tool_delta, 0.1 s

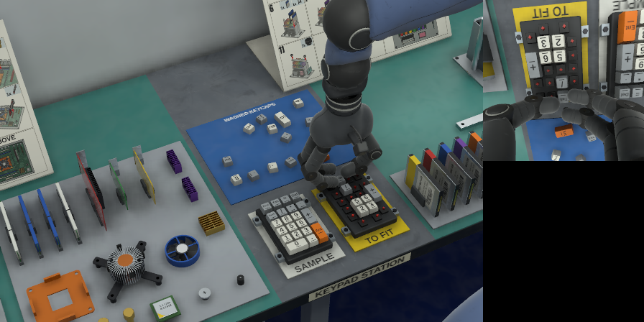R 139 1083 1009, 0 100 0, -96 0 -28, 6, tips 0 -17 159, 15 15 161, -15 8 159. Camera 1964, -2 72 70, 100 3 0

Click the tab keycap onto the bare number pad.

R500500502500500500499t500500500i500501500m500501500
